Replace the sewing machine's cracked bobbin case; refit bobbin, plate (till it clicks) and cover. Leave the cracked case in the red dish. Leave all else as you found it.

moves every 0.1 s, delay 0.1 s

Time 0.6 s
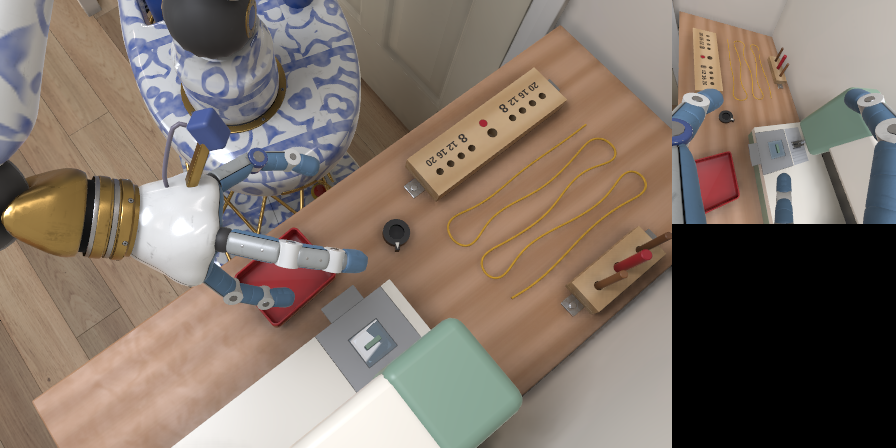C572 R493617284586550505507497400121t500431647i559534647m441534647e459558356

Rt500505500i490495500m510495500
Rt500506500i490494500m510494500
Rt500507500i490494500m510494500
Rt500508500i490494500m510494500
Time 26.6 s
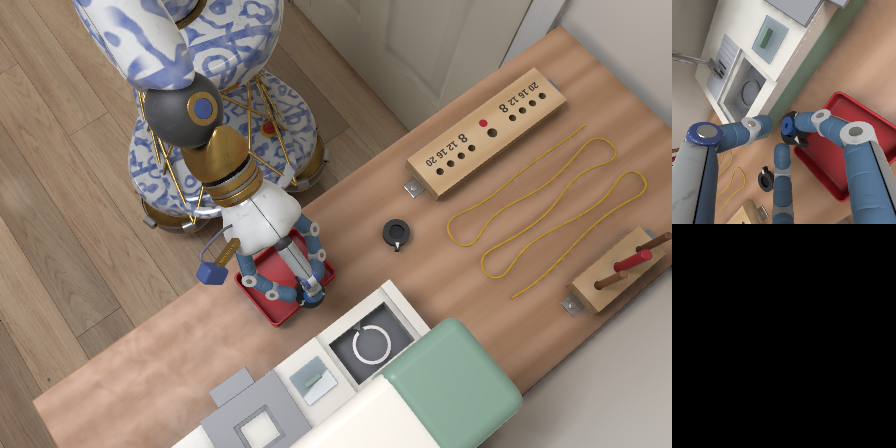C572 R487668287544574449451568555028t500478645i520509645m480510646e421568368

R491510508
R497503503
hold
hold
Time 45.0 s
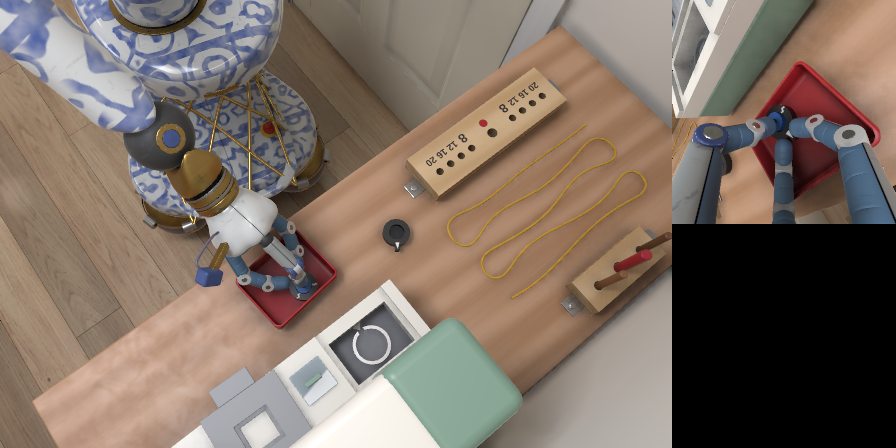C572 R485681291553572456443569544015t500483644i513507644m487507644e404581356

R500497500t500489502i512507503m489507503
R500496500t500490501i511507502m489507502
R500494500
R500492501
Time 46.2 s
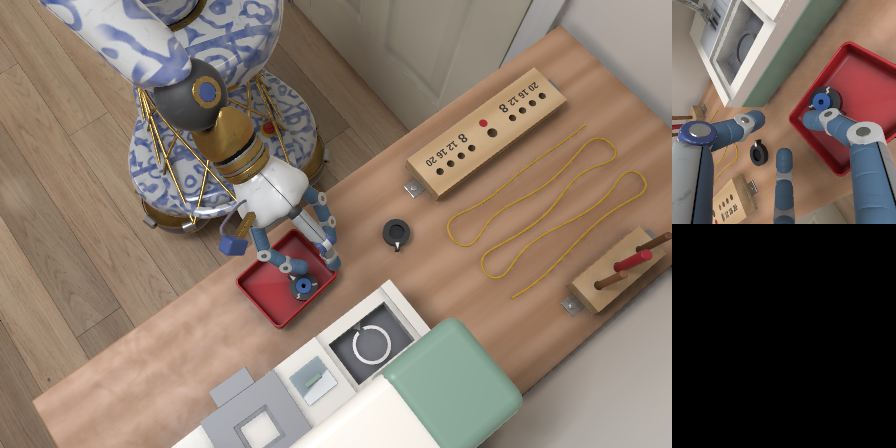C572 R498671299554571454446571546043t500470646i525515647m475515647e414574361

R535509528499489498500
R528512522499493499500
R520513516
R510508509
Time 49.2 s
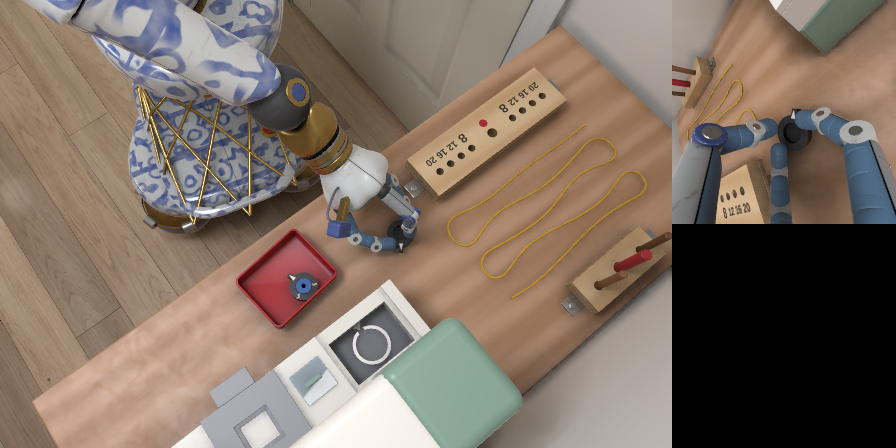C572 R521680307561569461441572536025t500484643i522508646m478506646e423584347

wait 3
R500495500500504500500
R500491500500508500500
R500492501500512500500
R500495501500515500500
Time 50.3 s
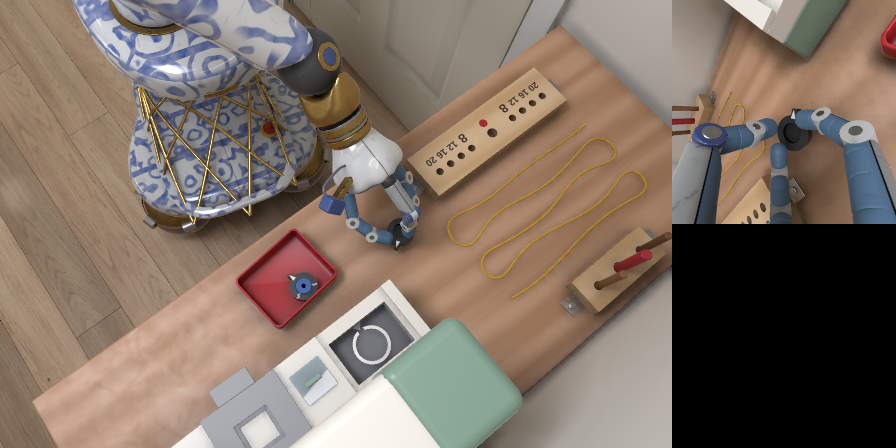C572 R521677307544569443457572555025t500484643i522508646m478506646e433581350

R500500500499518501500
R500499501500518501500
R501499501500517500500
R501500501500517500500
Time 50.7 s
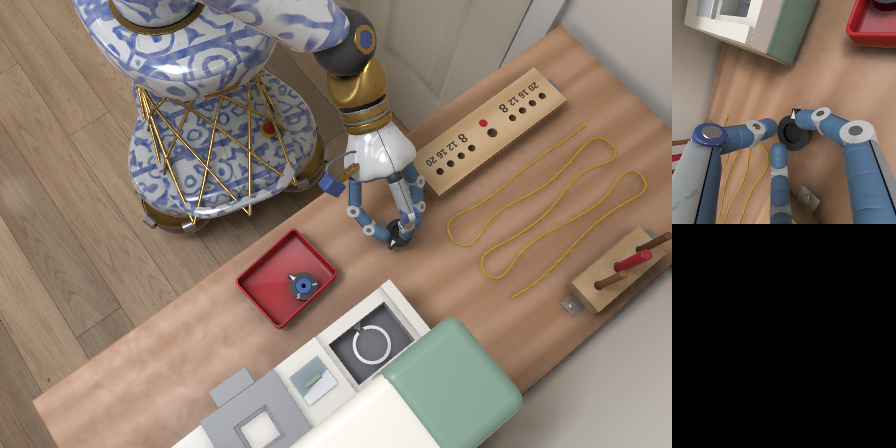C572 R521677307529569434471572563025t500484643i522508646m478506646e440581351

R501500501500517500500
R501499501500517500500
R501499500500517500500
R501500500500518500500
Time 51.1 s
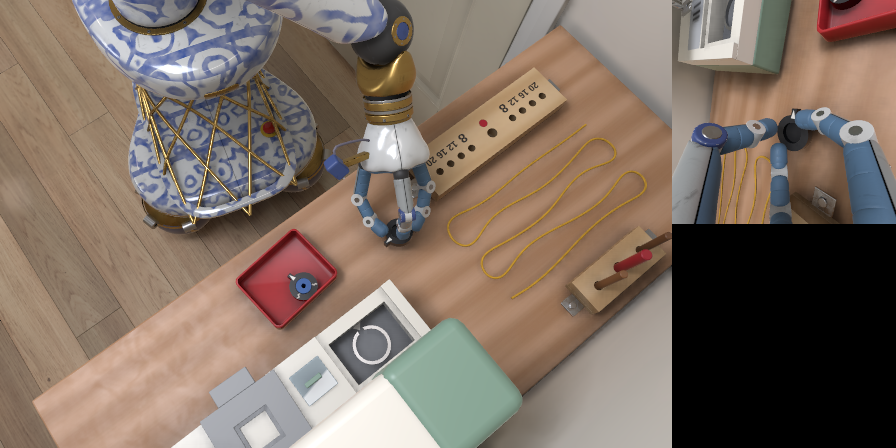C572 R521677307509569429490572569025t500484643i522508646m478506646e450584351

R501500500499518501500
R501500501500517501500
R501500501500517500500
R500499500500517500500
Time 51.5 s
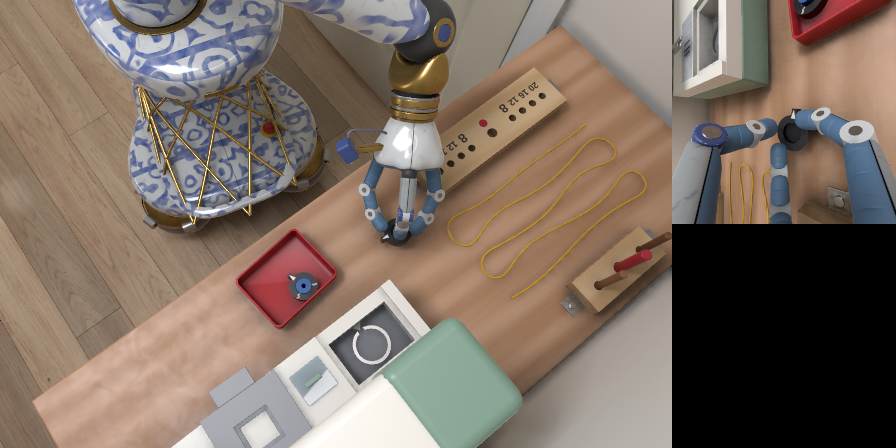C572 R520677307490569429508572569025t500484643i522508646m478506646e459589350

R501499500499517500500
R500500500499516500500
R500502500500514500500
R501504500500511500500
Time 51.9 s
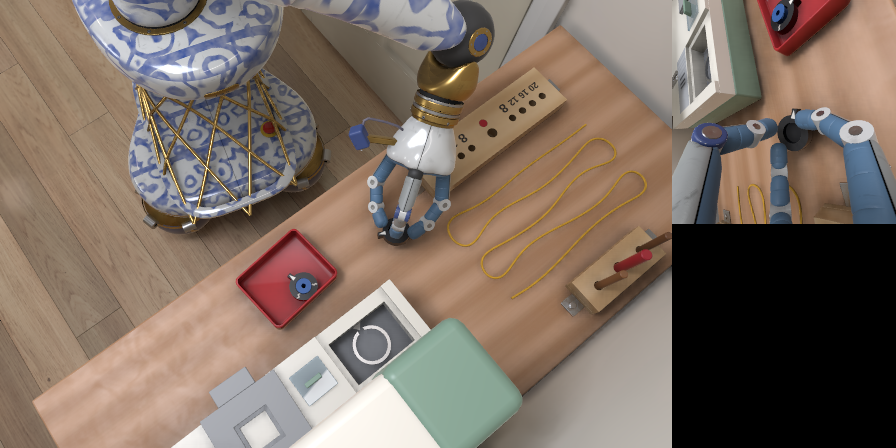C572 R520678307473569433524572565025t500484643i522508646m478506646e466594350

R501505500500508500500
R500505500500505500500
R500504500500503500500
R500505500500503500500
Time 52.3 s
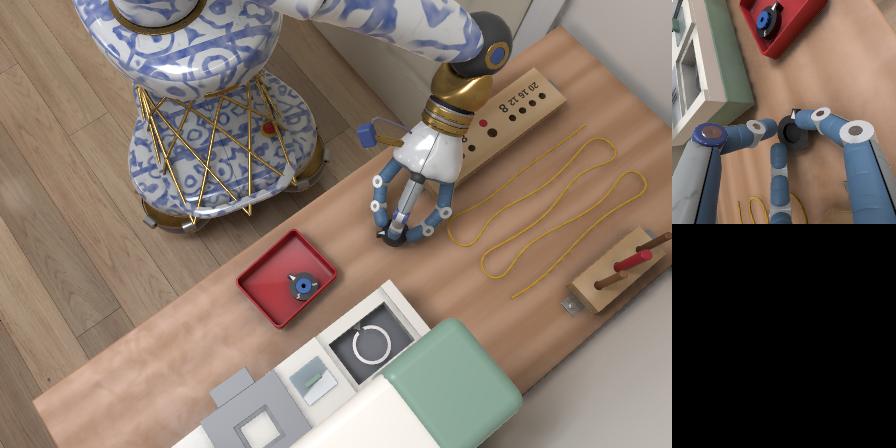C572 R520680307467569436530572563025t500484643i522508646m478506646e470597350

hold
hold
hold
hold
hold
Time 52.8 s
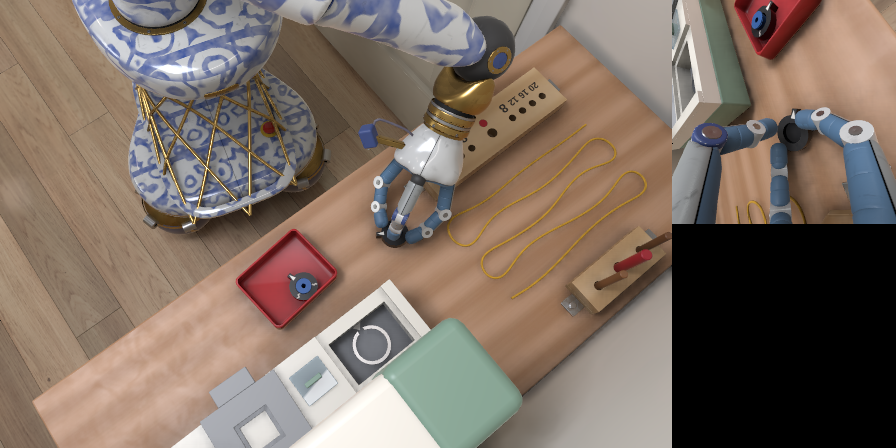C572 R520681307466569436531572562025t500484643i522508646m478506646e470598350

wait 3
Ri487496495m512497495
R500499500t500496502i492499497m507500497
R500498500t500490503i499503499m500504499e499502498
R500497500t500487504i504506501m496509501
R500496500i504507501m495507501
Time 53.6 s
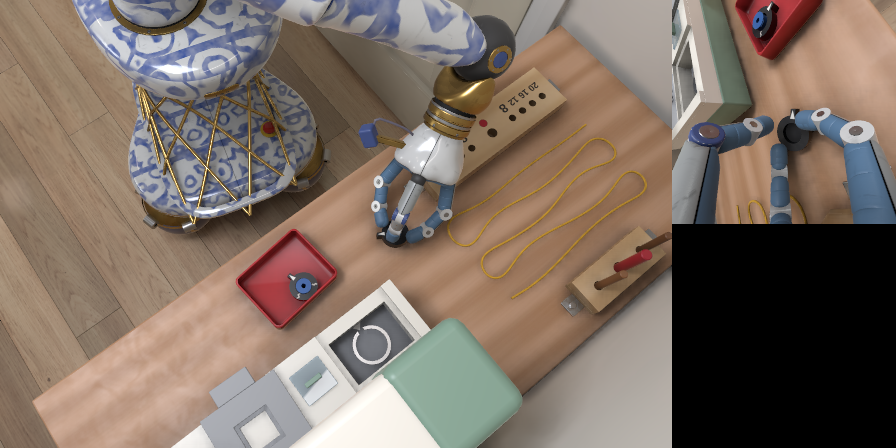C572 R520680307466569436531572562033t500475646i522511646m477509646e470598349

R500494501t500495501m496506501
R500493501m499503500
R500493501i501500500
R500495501500496500500
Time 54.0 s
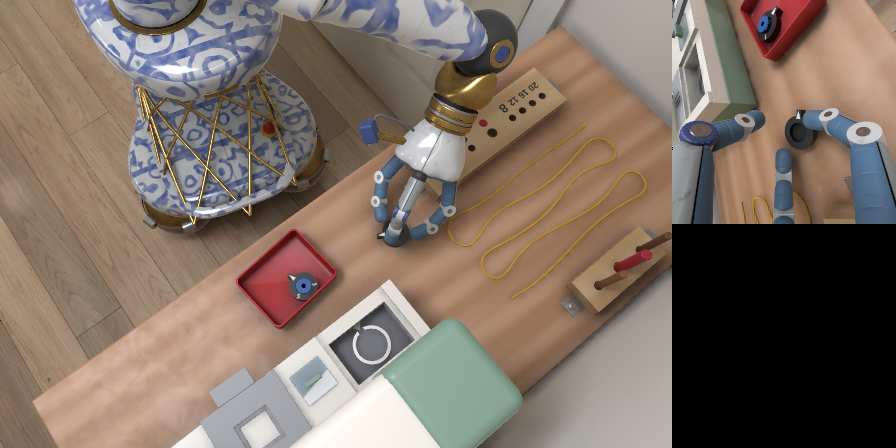C572 R520677307466569436531572562043t500471647i526515647m474515646e469597350

R499497501500492500500
R499498501500488500500
R499498500499484500500
R499498501500483499500
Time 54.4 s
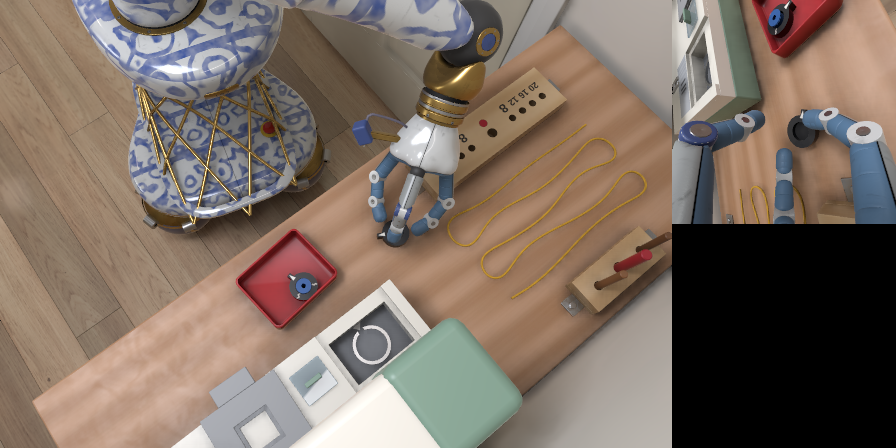C572 R520676307478569431519573566043t500470647i526514647m475515646e464592351

R499498502500482499500
R499499501500482500500e479487500
R499499501500482500500
R498499501500482500500
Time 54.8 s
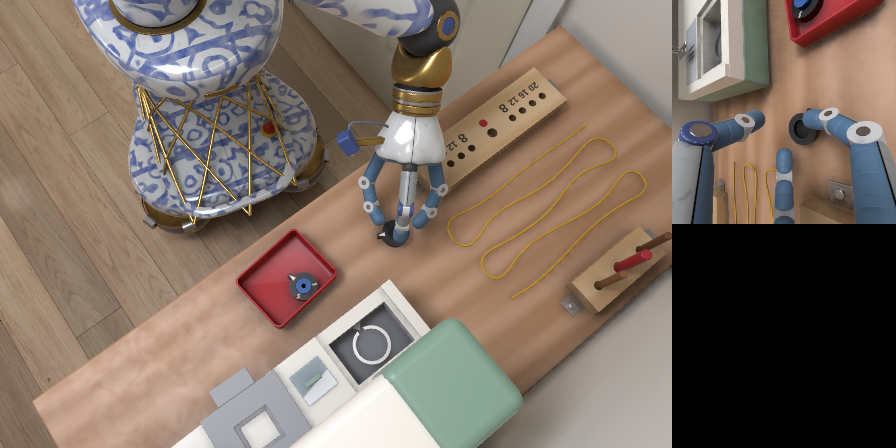C572 R521676308498569427502573569043t500470647i526514647m475515646e456586351

R497499502500482500500
R497500502501482499500
R497500501501482500500
R497499501500482500500e477492501
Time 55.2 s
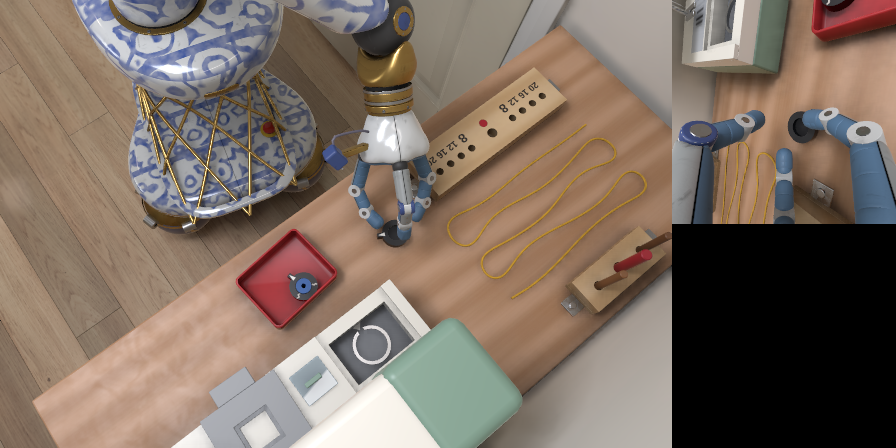C572 R520676309515569429485572567043t500470647i526514647m475515646e449582352

R498500502500482500500
R497500501500482500500
R496500500501482500500
R496500500501482499500
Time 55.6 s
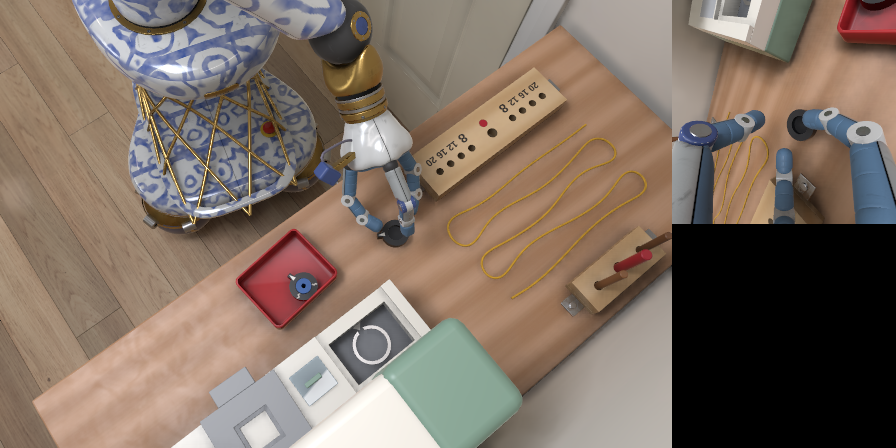C572 R520675310536569437465572560043t500470647i526514647m475515646e437578354

R496500500500482499500
R496500500500481500500
R496500499500482500500
R496500499500482500500
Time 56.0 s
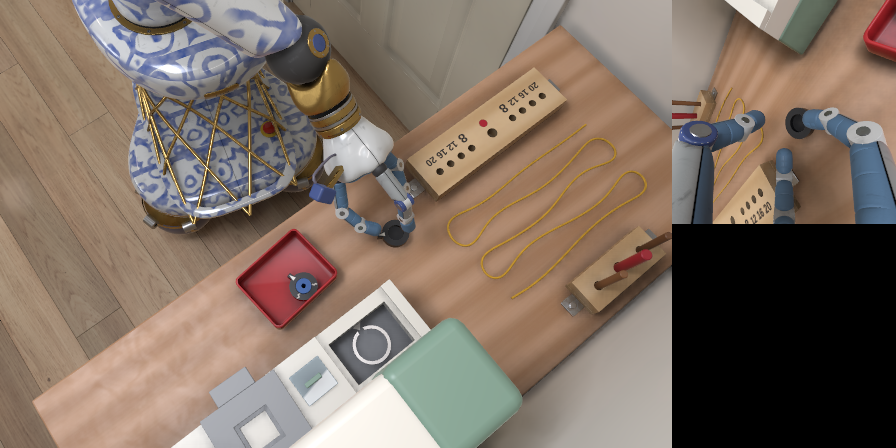C572 R518675310552569449451573548043t500470647i526514647m475515646e427577354

R496500498501482500500
R495500497501482500500
R495500497500482500500
R496499497500481499500
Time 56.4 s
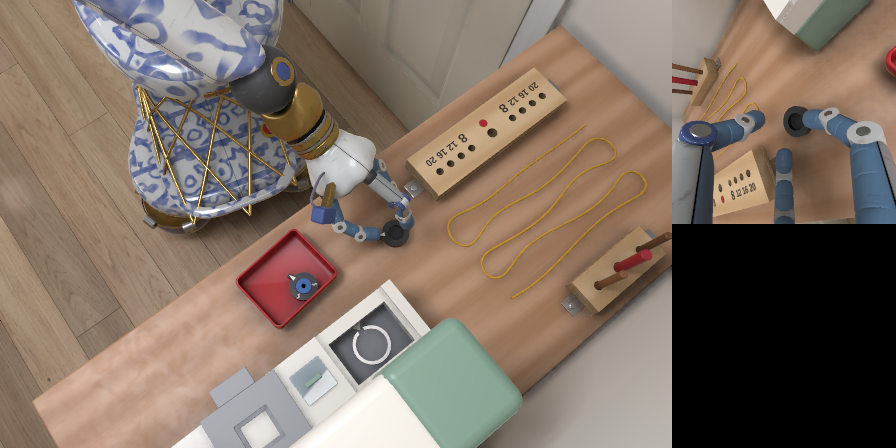C572 R517675310563569465439572533043t500470647i526514647m475515646e420579353

R497499497500481499500
R497500496501482500500
R497500496500482500500
R497499496500482500500
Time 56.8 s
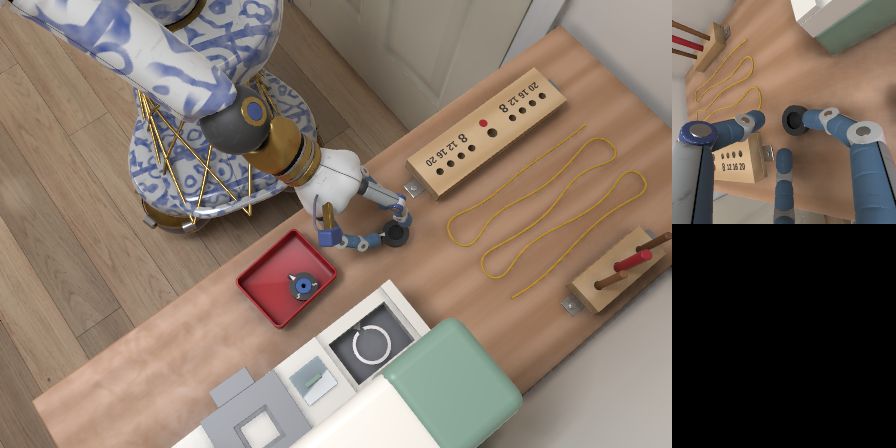C572 R516675309571569484433572515043t500470647i526514647m475515646e416581351

R497499495500482500500
R498500495500482500500
R498500495501483500500
R498500497501487500500
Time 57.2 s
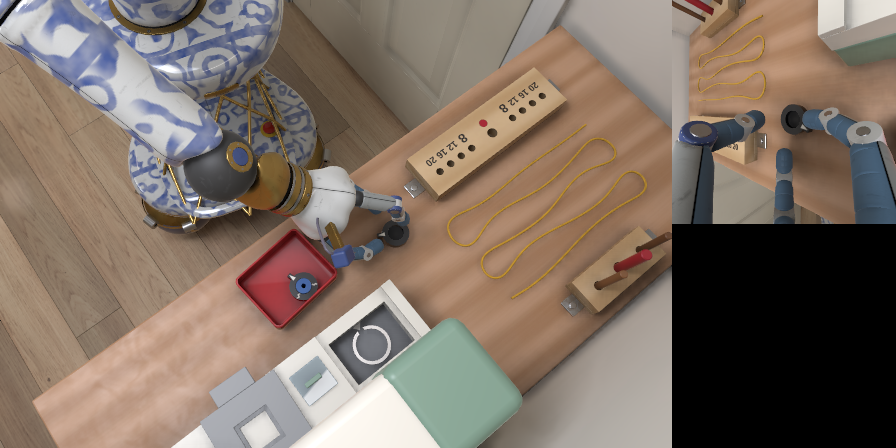C572 R514675307572569503431572497043t500470647i526514647m475515646e417585347

R498500498500490500500
R499499499
hold
R501500500500500500500
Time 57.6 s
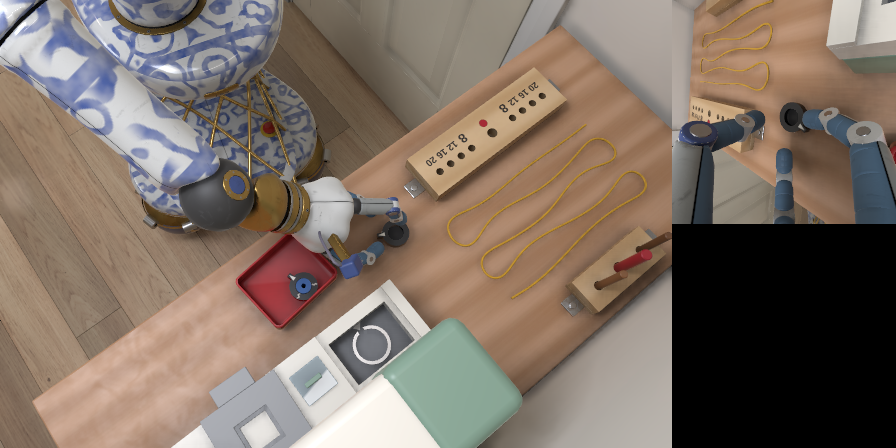C572 R514675307572569510432572491043t500470647i526514647m475515646e418587345

R500500500
R502500500
R510502501500499500500
R518506502500498501500
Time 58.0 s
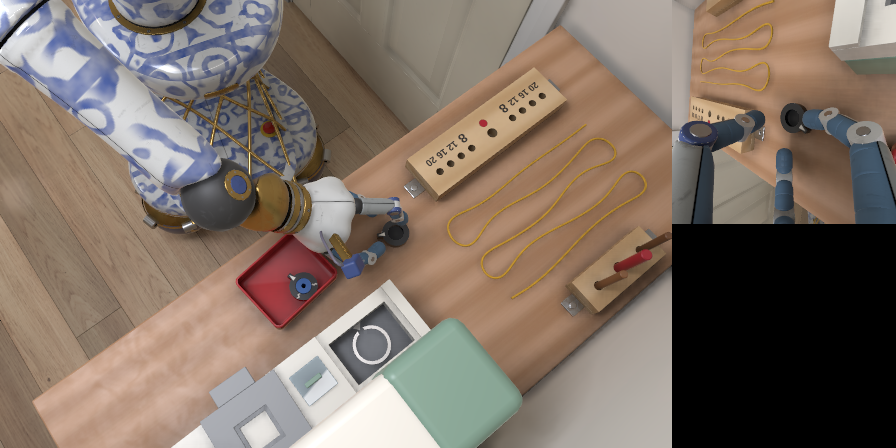C572 R516676307572569510432572490043t500470647i526514647m475515646e419588344

R517510502499498501500
R512510502
R505506500
Rt500503500i497499500m501499500
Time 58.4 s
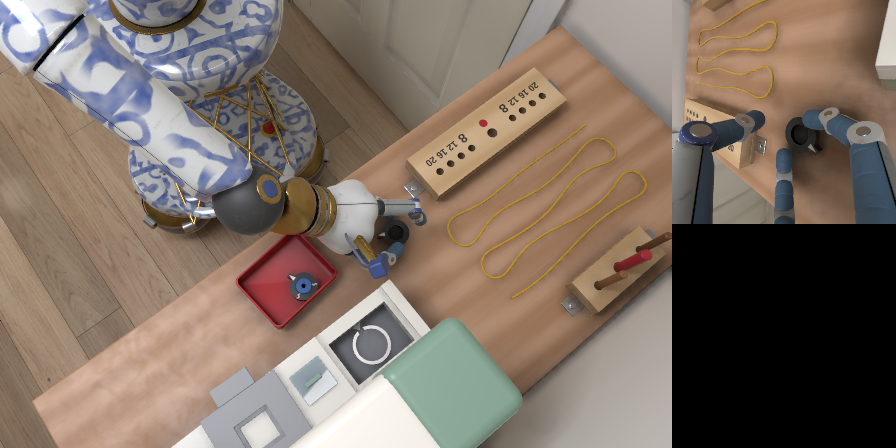C572 R521679308571570511431572488043t500470647i526514647m475515646e424590342

Rt500508500i492496500m506496500
R500501500t500512500i489494500m509494500
Rt500505500i495497500m509494500
R500502500t500505500i498500500m500501500
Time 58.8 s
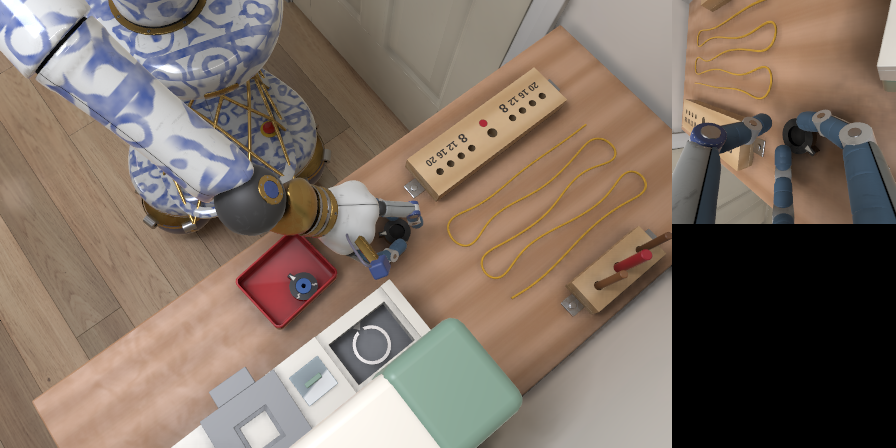C572 R521680308571570511431572488028t500480647i521509648m478510647e424590342

Rt500501499i494499498m504500498
R500502500t500505498i489497496m509498496
Rt500507496i485495493m514495494
Rt500508497i484494493m515495494
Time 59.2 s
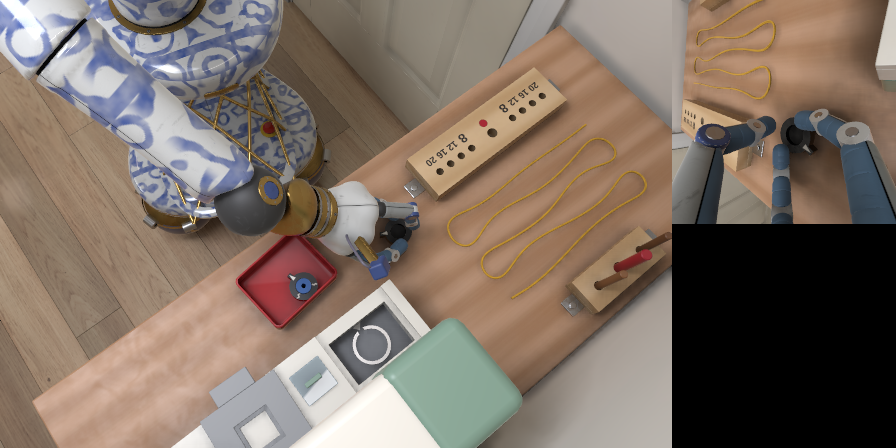C572 R521680308571570511431572488025t500483645i521508647m478509646e423590341

Rt500505498
Ri484496493
hold
hold
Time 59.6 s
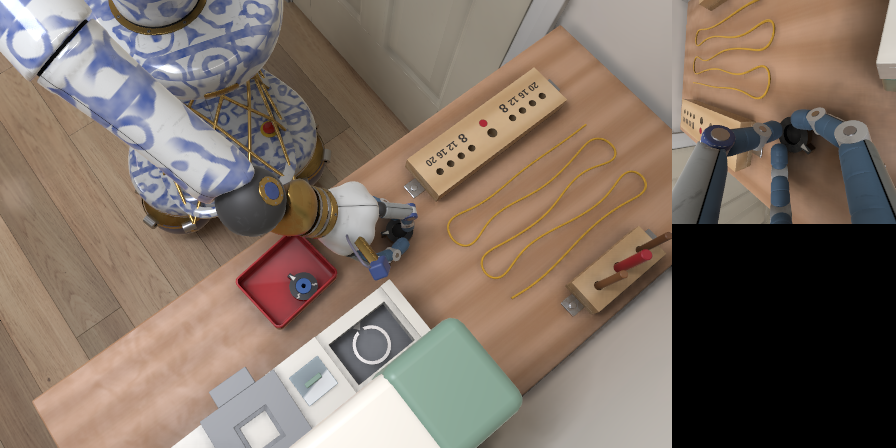C572 R521680308571570511431572488020t500490643i520505646m477507646e424591341

R499488500
R498477498500502500500
R496475494500508500500
R493479489501514500500
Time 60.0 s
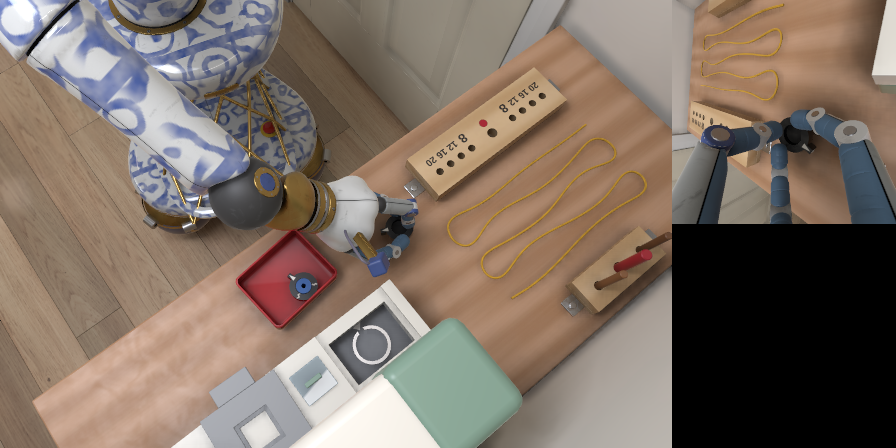C572 R520673306571570507431572492020t500490643i520504646m478507646e423586346

R491482486500517500500
R490485485500518501500
R491486485500518501500
R491485485500517501500
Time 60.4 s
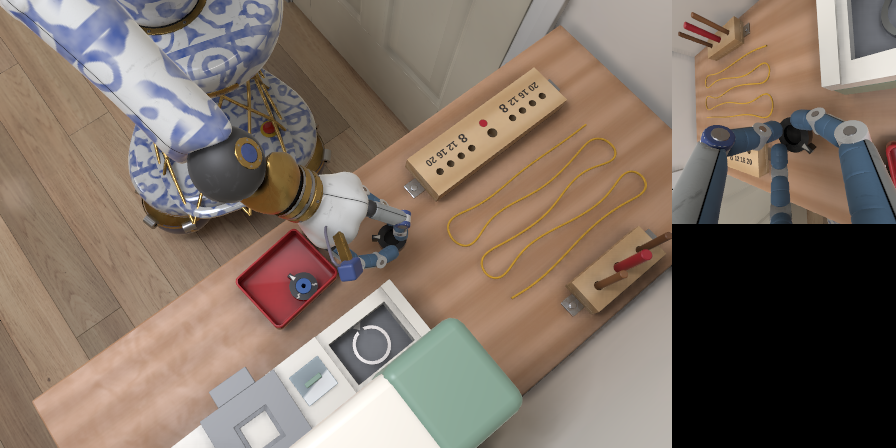C572 R516666299570571489430571511020t500490643i520504646m478507646e423578354

R491485485500517500500
R492486485500518500500
R492489484500518501500
R494491482500518501500
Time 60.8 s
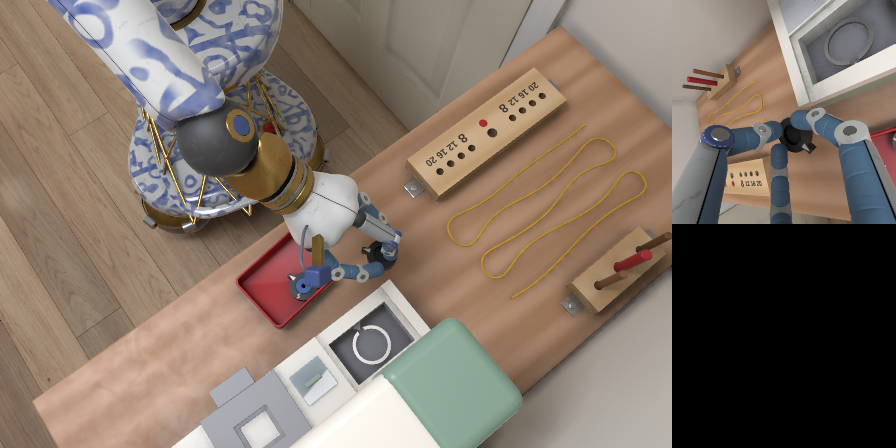C572 R512661292564571472435570529020t500490643i520504646m478507646e427572361

R496494479500518501500
R497497478500518501500
R498498477500518501500
R498499475500518501500
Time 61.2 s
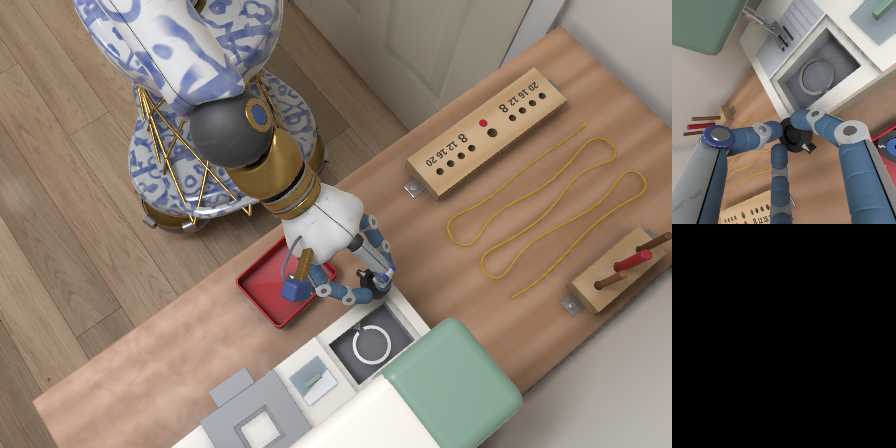C572 R510659282554572456444569546020t500490643i520504646m478507646e437570365

R499502474500517501500
R500504474500515501500
R500509477499510501500
R500513481
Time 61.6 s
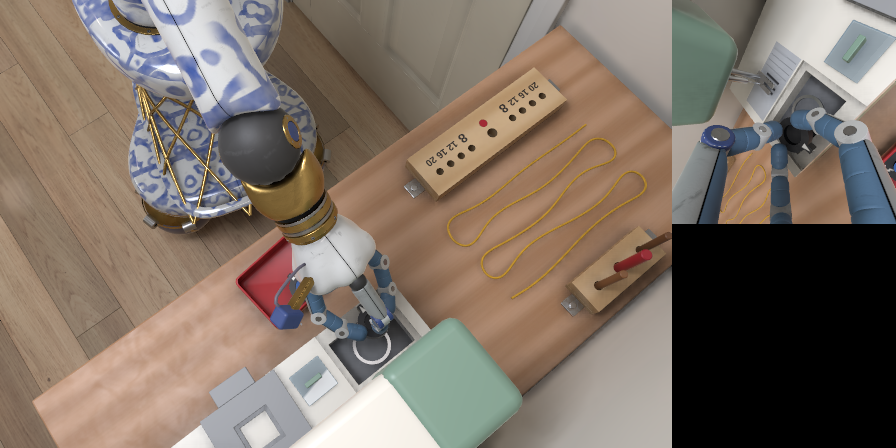C572 R510661271543573447454568557020t500490643i520504646m478507646e449572365

R499510489500502500500
R500504496
hold
hold
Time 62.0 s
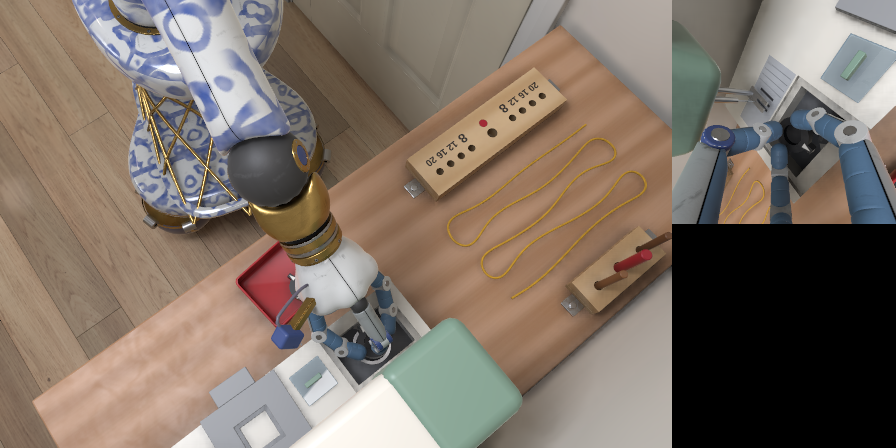C572 R510664268542573446455568558020t500490643i520504646m478507646e450574362

hold
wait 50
R500501500500501499500
R499503499501503498500
R499505499502503498500
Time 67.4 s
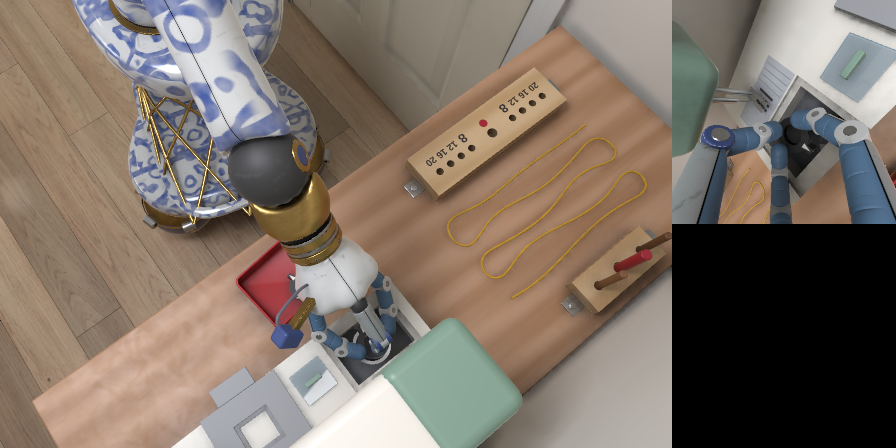C572 R509665268542573445457569559020t500490643i520504646m478507646e450575362

R500505499501502499500
R500506500
R500506500
R500506500
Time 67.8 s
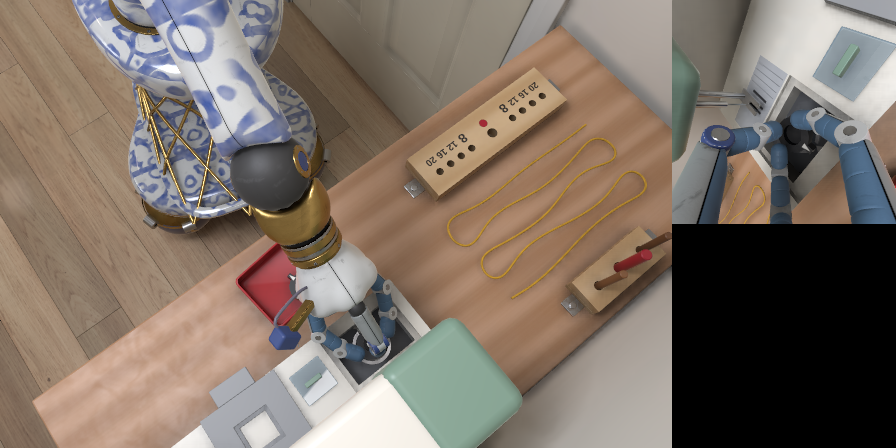C572 R509667268541573445459568560020t500490643i520504646m478507646e451576361

R500505500
R500503500
hold
hold
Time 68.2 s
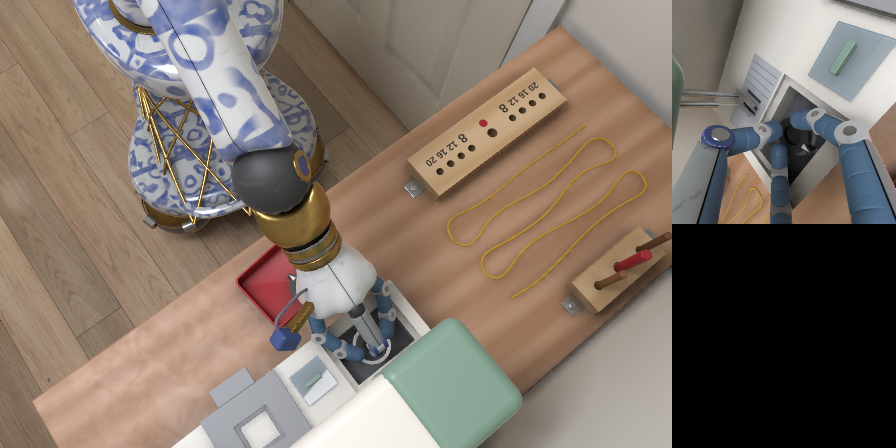C572 R510669267541573445459569560020t500490643i520504646m477507646e450576360

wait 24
R500499500i485498494m514496494
R500498500t500496501i489501496m511498496
R500497500t500489503i497505499m504502499
R500496500t500485503i503508500m499504500
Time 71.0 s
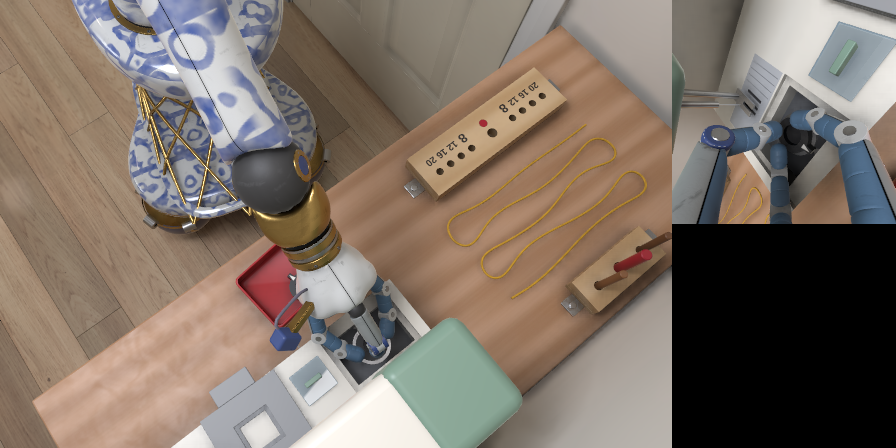C572 R510668268541573445459568560021t500488643i520505646m477507646e450576360

R500496500t500488503i504507501m499505501
R499496501i504507501m499506501
R498496501i502504501
R498495502i500501500m500502500
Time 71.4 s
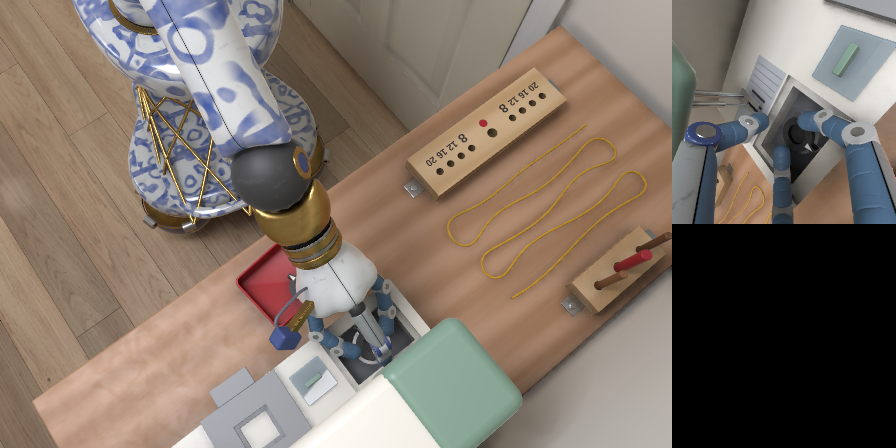C572 R509666268541573445459569560036t500474647i523513647m477512647e450575361

R497493504
R495491507t500503500i497498500m503498500
R491488511501498502500t500502499i498498499m503498499
R487488515501495504500t500506498i493496497m508495497
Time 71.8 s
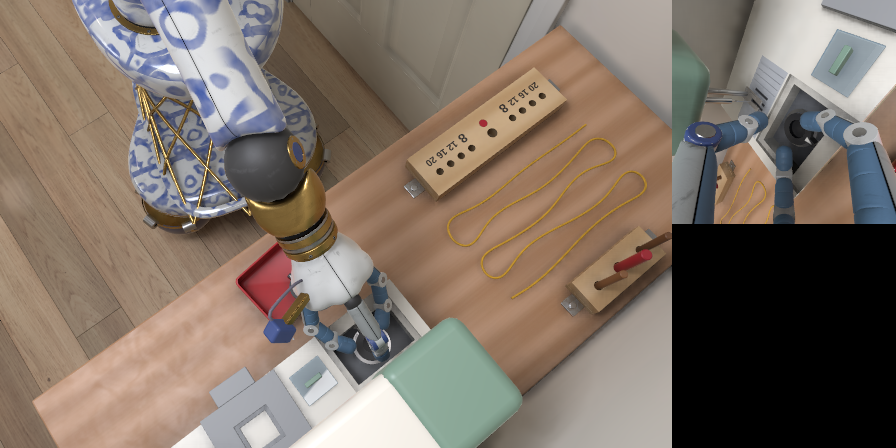C572 R508664269541573445459569560036t500474647i523513647m477513647e449573364

R483493517503491505500t500501500i499499500m501499500
R481500516505488507500t500503500i496498499m504498499e481494503
R481507515506486508500t500500501i501501501m499501501e483498498
R481511514506486508500t500501500i498499500m502499500
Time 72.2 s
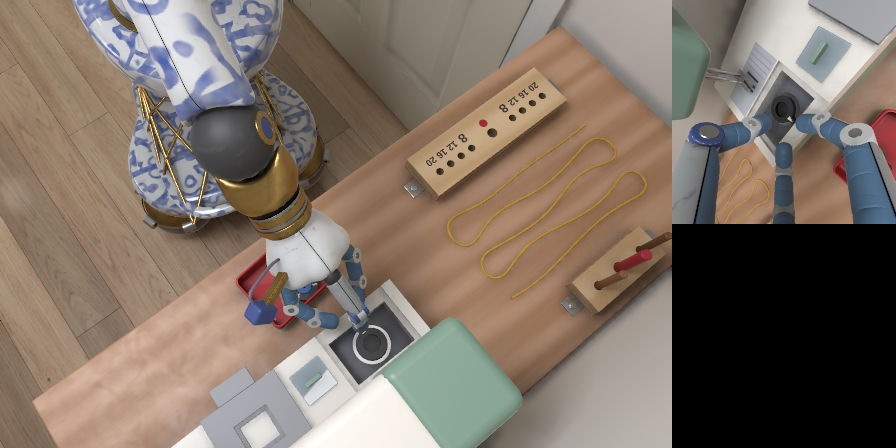C572 R500661277542579455444561556026t500478646i518511646m482510646e442569368

R482513512507486508500t500505498i493496498m507496497
R482513512507486508500t500501500i499500500m501499500
R481514513507486507500t500499501i502501501m497501501
R481515514506487507500
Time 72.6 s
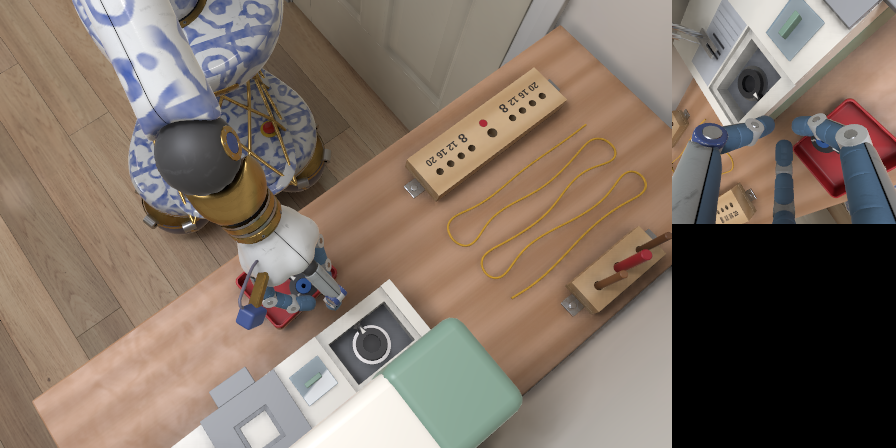C572 R492667284540587472427549548020t500481646i515509645m485508645e438570365

R484518513504491505500m497502501
R487518512
R492511507501499501500
hold
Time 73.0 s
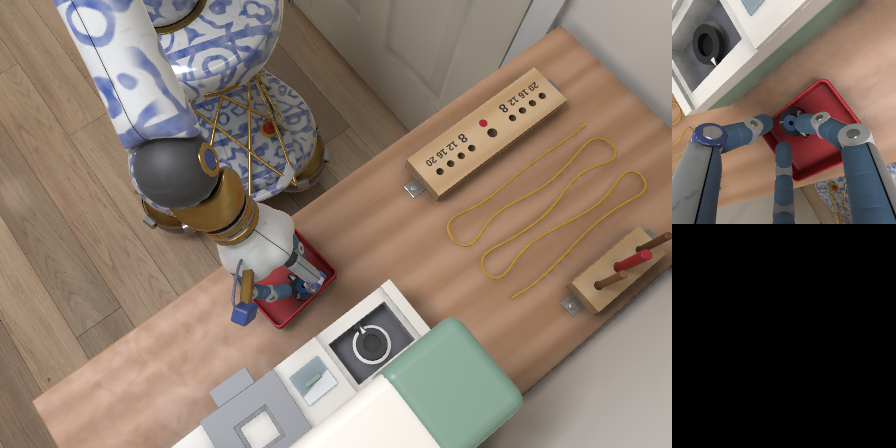C572 R486674289538590480420543541026t500479647i518511646m482511646e437571364

R500501500
R500500500
R501500500
R506503498
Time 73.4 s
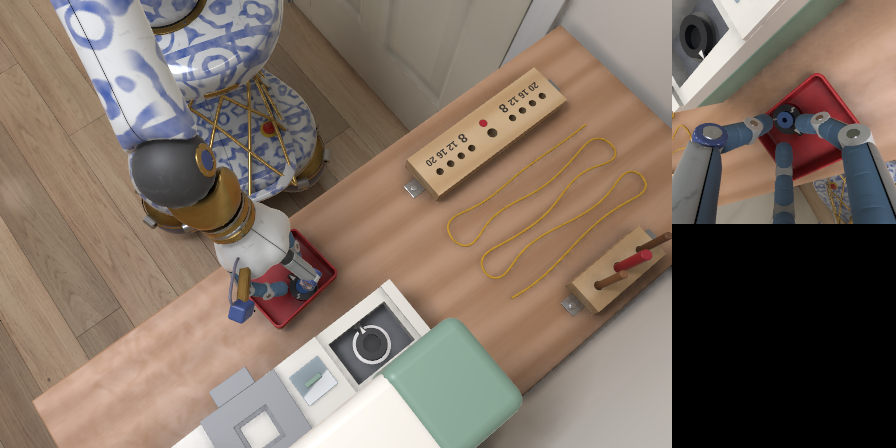C572 R485675290537591481419542541026t500479647i518511646m482511646e437571363

R511506496499500501500
R510509496
R506509498
R502505499
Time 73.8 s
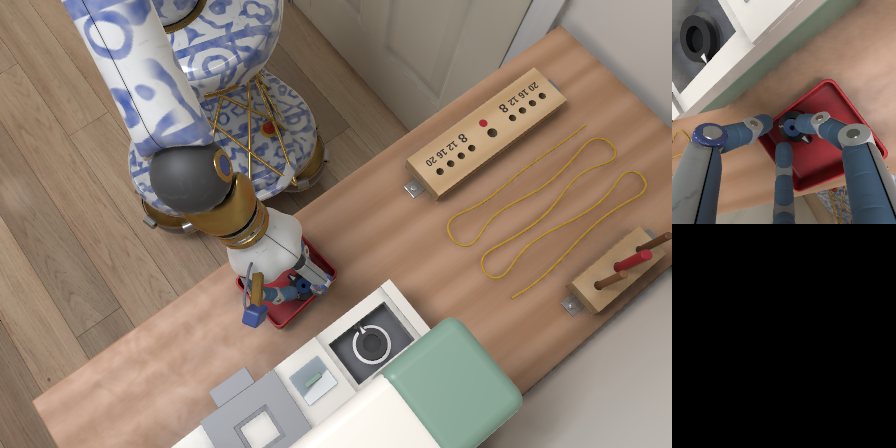C572 R489678288536591480419542541026t500479647i518511646m482511646e439573361

R501501500t500503500i498499500m502499500
R501501500t500505500i496498500m504498500
Rt500505500
Rt500505500i496498500m504498500
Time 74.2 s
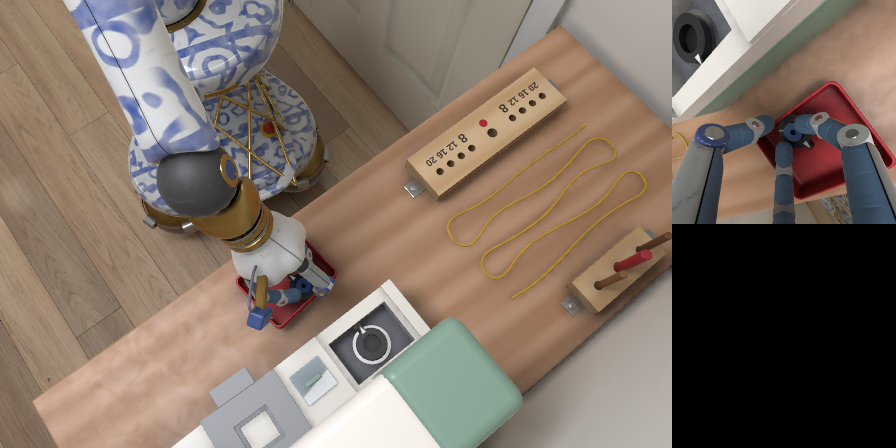C572 R489679288537591480419542541023t500481647i517510646m483510646e440573360

Rt500501500i498499500m502499500
Rt500501499i498499499m502499499
Rt500503499i496498499m503498499
Rt500503499
hold
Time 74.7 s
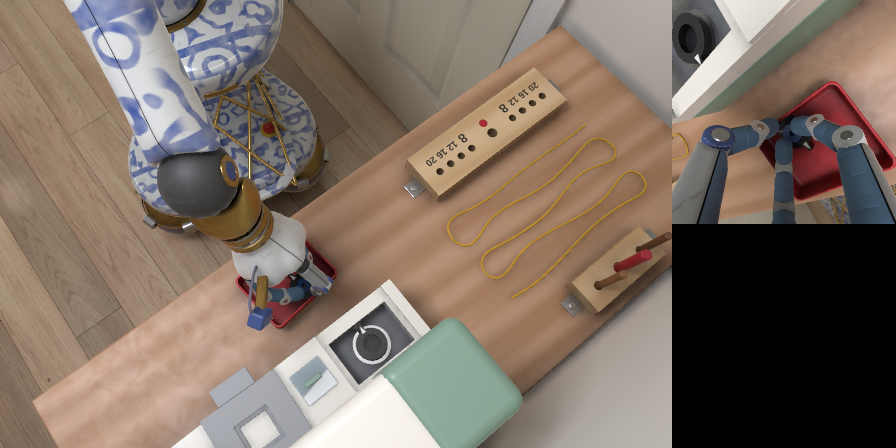C572 R489679288537591480419542541013t500487646i513507646m486507646e440573360

Ri498499499
hold
R500499500
R500493500
R500485500
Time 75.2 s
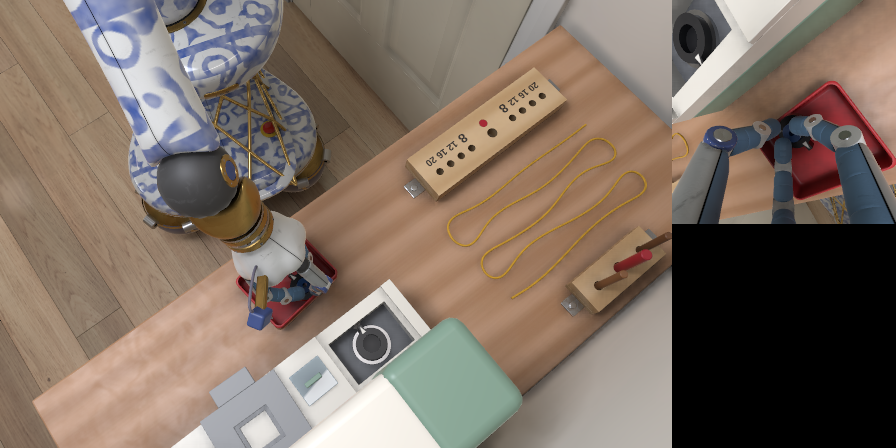C572 R489678288537591480419542541012t500488646i513507646m486507646e439573361

R502474498500500499500
R506467493499500497500
R514467483497500493500
R522471474496500490500
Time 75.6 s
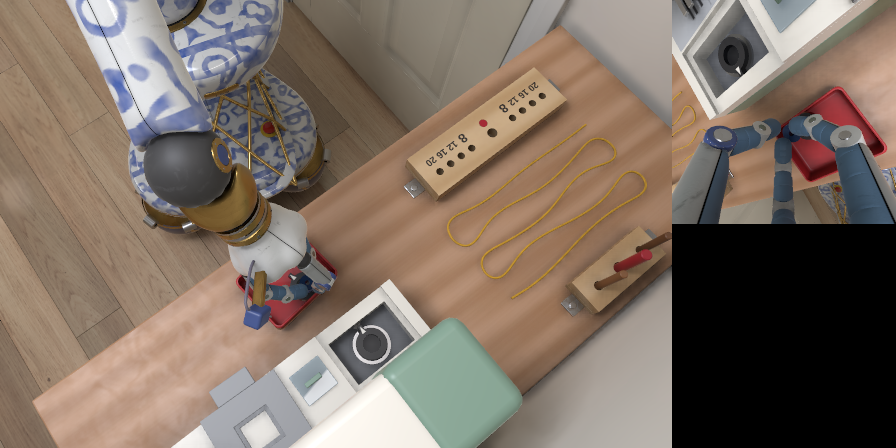C572 R493665284541588478421547540012t500488646i513507646m486507646e439571364

R527482468496499491500
R529493467496499493500
R527503474498500495500
R522507483
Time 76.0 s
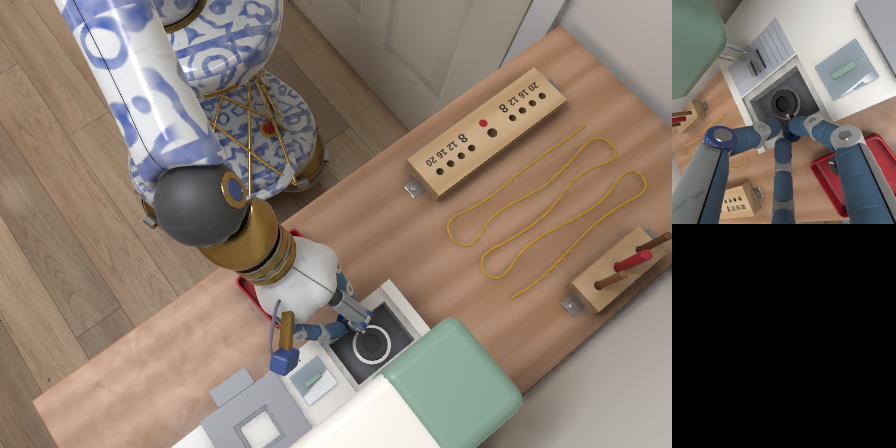C572 R505661271550583475426556538012t500488646i513507646m486507646e442577355

R512505492
R504502498
R500500500499500499500
hold
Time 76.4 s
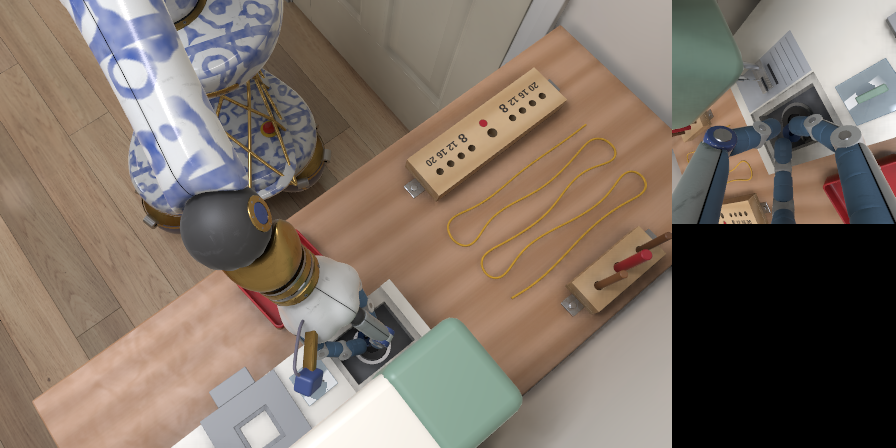C572 R508662269551582474427557537012t500488646i513507646m486507646e443580353

hold
hold
R502503498
R504506496
R504507497
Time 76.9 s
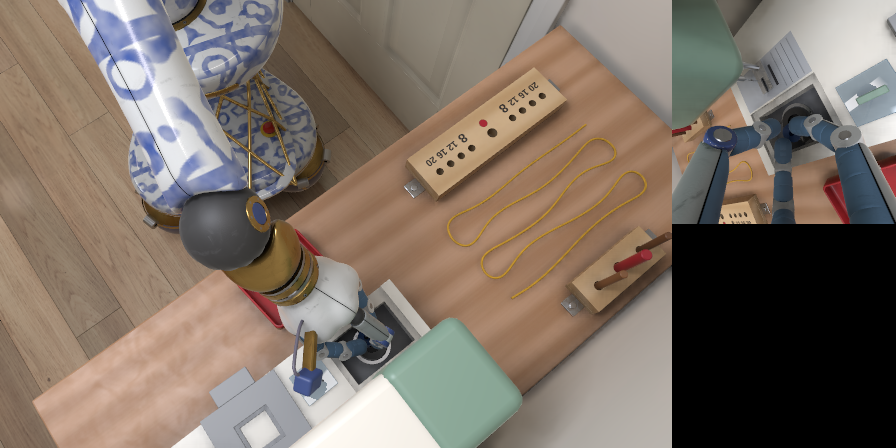C572 R508663269551582474427557537012t500488646i513507646m486507646e444581352

R502506499
R500505500
R500505500
hold
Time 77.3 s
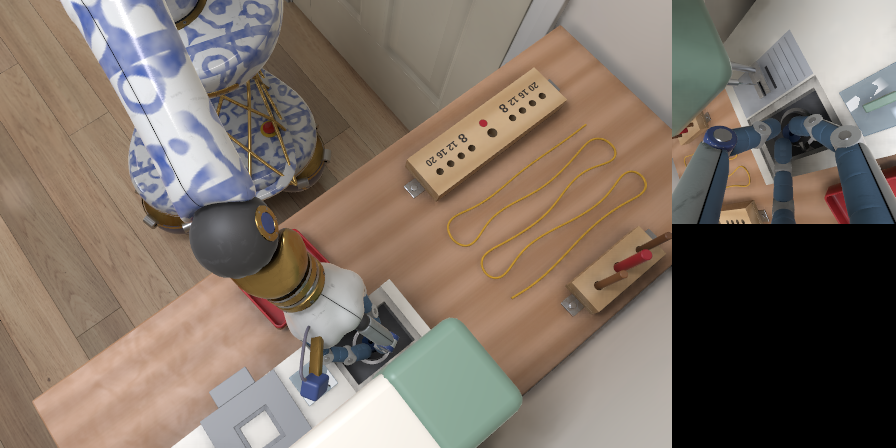C572 R509666268551582474427557537012t500488646i513507646m486507646e444582351

hold
R500499499t500498500i499501499m501500499
R500498499t500495501i502502500m499502500
Rt500494501i503503500m497503500
